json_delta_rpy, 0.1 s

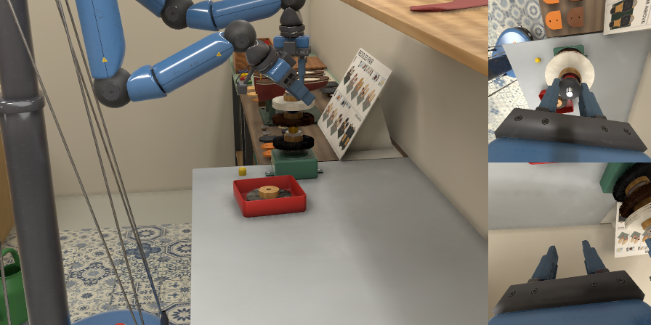R 551 -297 277, 71 3 -71, -3 100 0, 48. L 598 -86 269, 0 0 -100, 87 -49 0, 38. Base. Camera -56 -1913 682, 25 91 -32, 96 -28 -4

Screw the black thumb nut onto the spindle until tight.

{"left": {"rotation": {"roll": 0.0, "pitch": 0.0, "yaw": -11.8}, "grip": 0.30}}
